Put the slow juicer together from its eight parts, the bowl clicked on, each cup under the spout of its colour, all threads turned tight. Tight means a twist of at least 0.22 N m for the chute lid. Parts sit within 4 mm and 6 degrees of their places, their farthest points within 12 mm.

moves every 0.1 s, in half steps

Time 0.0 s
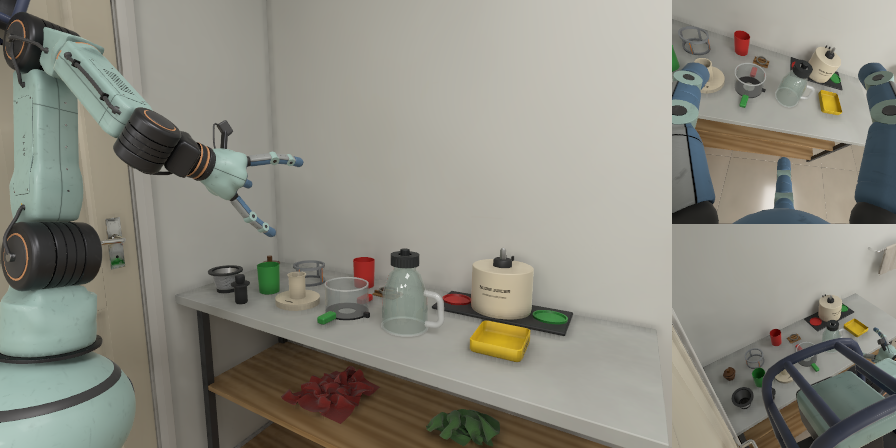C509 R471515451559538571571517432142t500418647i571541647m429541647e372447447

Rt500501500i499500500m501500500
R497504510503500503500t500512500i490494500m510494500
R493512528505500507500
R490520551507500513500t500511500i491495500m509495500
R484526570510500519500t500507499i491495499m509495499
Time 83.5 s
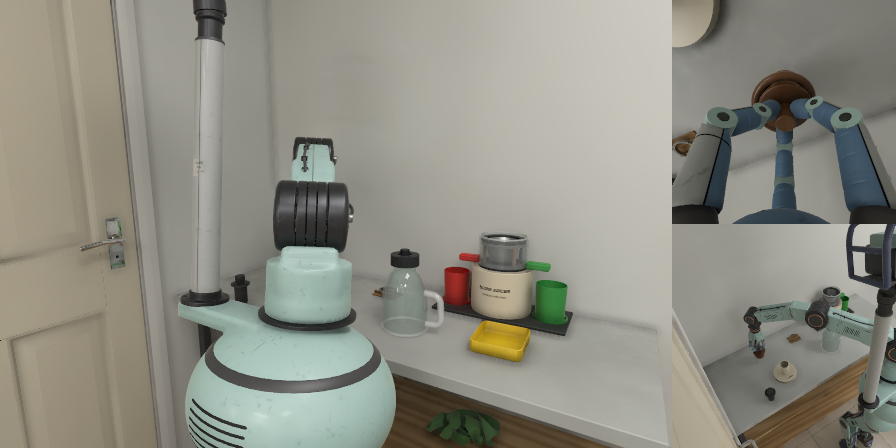C509 R481582596500600500507500600013t500487646i513508645m487508646e488500512

B500492500
hold
hold
hold
Ri467481472m536481469
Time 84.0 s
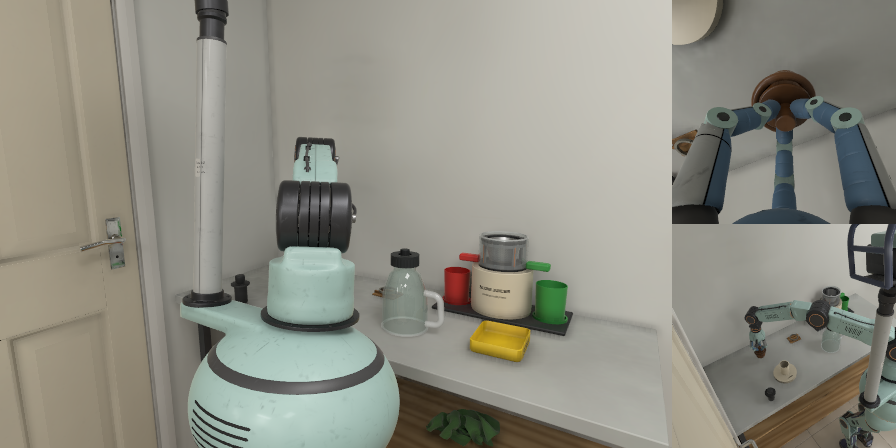C509 R482582596500600500507500600013t500487646i513508645m487508646e490500511

hold
hold
hold
R501498498
R518494491
R536488481
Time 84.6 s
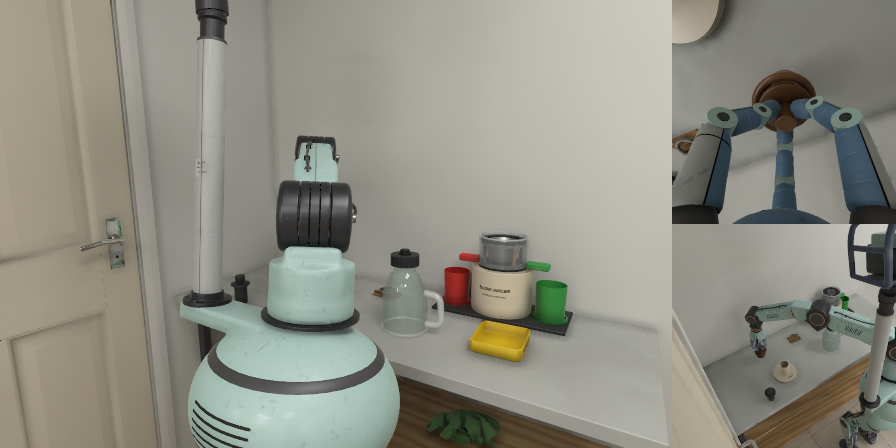C509 R483582595500600500507500600013t500488645i513508645m487509646e490498510

R558478470
R573470461
R583464454500498500500
R585460453
R585456453
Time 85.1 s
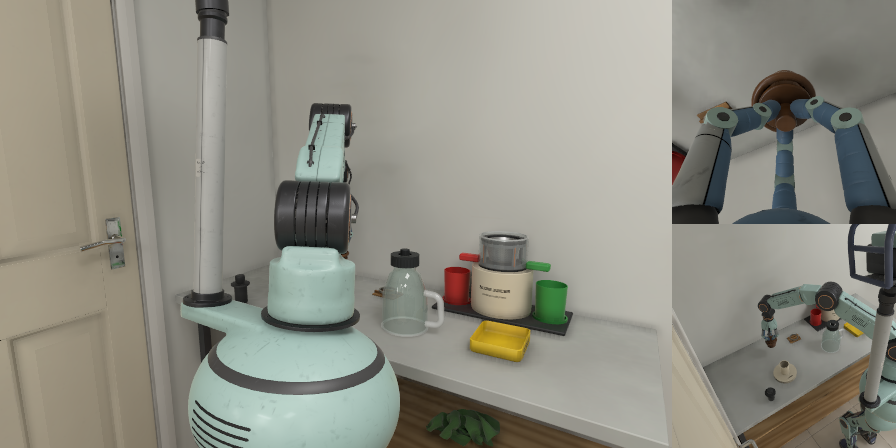C509 R503574584500600501506499600013t500488645i513508645m487509646e501479503

R583454454
R583454454498500499500
R583454454
R583452454498498499500
R583452454
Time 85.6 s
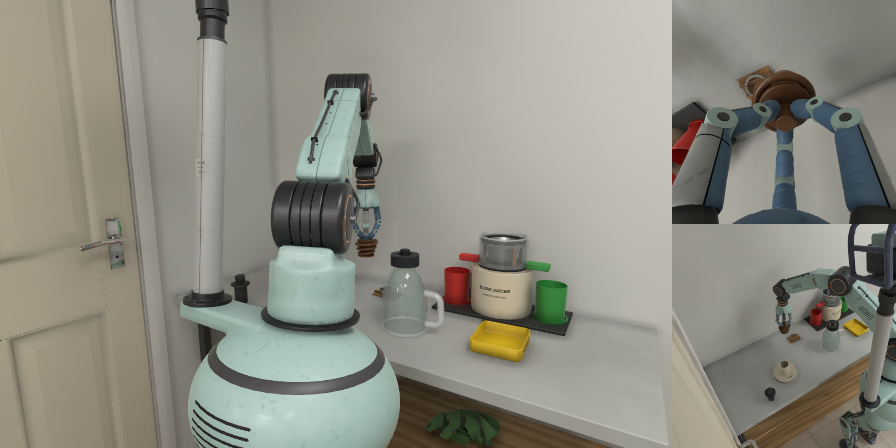C509 R526561572500600501505499600013t500488645i513508645m487509646e512465492

R586452454
R583454454
R585454456501498498500
R585456456
R585458453
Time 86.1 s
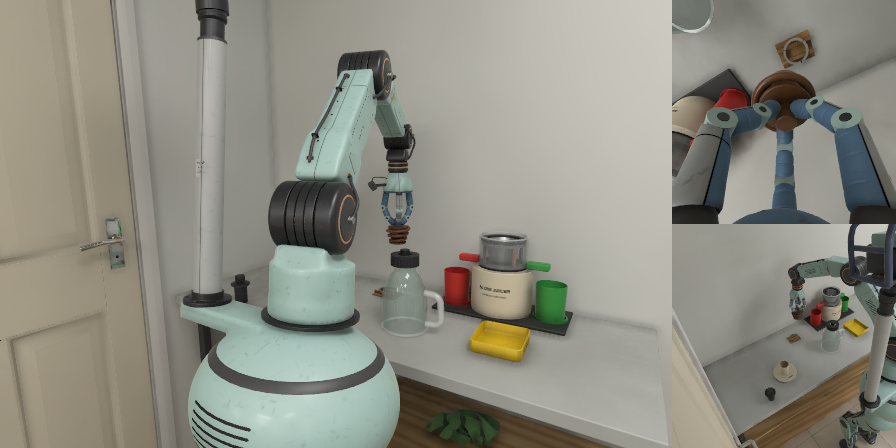C509 R550549559500600502504498600013t500488645i513508645m487509646e521456481

R585458453498500499500
R586460454
R588462455
R590464452498498499500
R590468452
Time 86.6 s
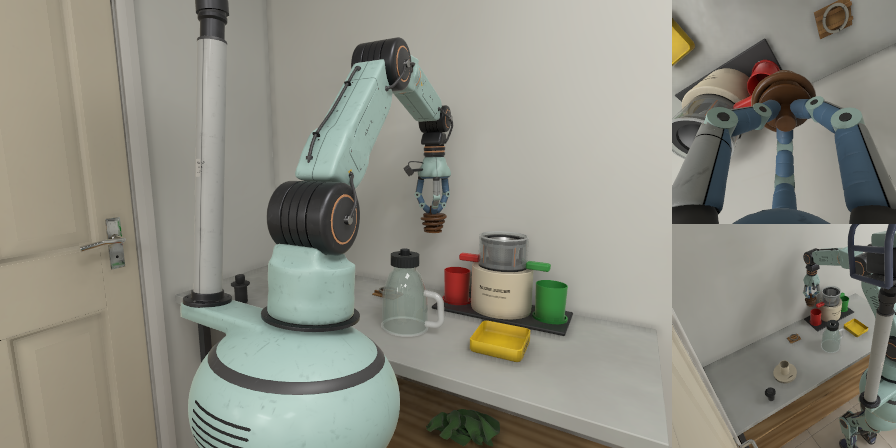C509 R574538546500600501503499600013t500488645i513508645m487509646e529453474

R590474452
R592480454
R595486453501500498500
R595492453501498498500
R588500455
